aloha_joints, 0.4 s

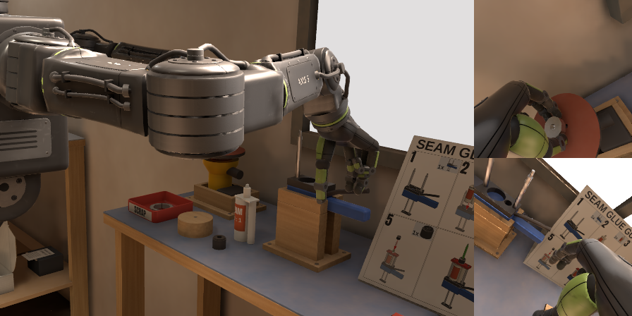R joints 84 86 -81 114 75 -58 26, 458 -388 206, 1 0 -100, 99 12 1, 70, tips 15 4 125, 24 89 125, 6 90 126, -10 40 66, -22 39 60. L joints 89 34 -94 91 53 -75 76, 598 151 163, 0 1 -100, -98 -22 0, 23, tips 17 -28 124, 24 -65 125, 6 -67 125, -10 -40 61, -21 -40 55. Torso joints 430. Base. Camera -193 -981 465, 58 78 -24, 81 -59 4
[1.550, 0.586, -1.634, 1.587, 0.919, -1.305, 1.330, 0.24, 0.017, -0.028, 0.124, 0.024, -0.065, 0.125, 0.006, -0.067, 0.125, -0.010, -0.040, 0.061, -0.021, -0.040, 0.055, 1.465, 1.493, -1.415, 1.985, 1.317, -1.015, 0.446, 0.73, 0.015, 0.004, 0.125, 0.024, 0.089, 0.125, 0.006, 0.090, 0.126, -0.010, 0.040, 0.066, -0.022, 0.039, 0.060, 0.430, 0.000, 0.000, 0.000]

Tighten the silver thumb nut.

[1.516, 0.717, -1.585, 1.507, 1.319, -0.893, 0.350, 0.08, 0.015, -0.041, 0.121, 0.023, -0.059, 0.124, 0.006, -0.059, 0.123, -0.010, -0.041, 0.057, -0.021, -0.041, 0.052, 1.463, 1.492, -1.417, 1.982, 1.316, -1.012, 0.444, 0.74, 0.015, 0.004, 0.125, 0.024, 0.090, 0.125, 0.006, 0.090, 0.126, -0.010, 0.041, 0.065, -0.021, 0.039, 0.060, 0.431, 0.000, 0.000, 0.000]
